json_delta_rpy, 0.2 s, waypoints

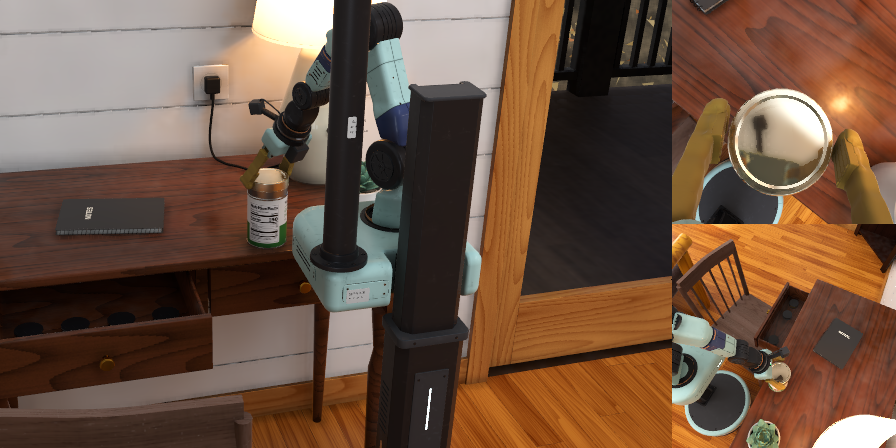R 357 146 276, 47 23 -86, 44 -90 0, 84. Camera -1291 583 991, 85 -30 -43, -31 -95 5

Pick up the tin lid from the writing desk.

{"arm": {"position": {"x": -0.3, "y": 0.1, "z": -1.1}, "grip": 0.75}}
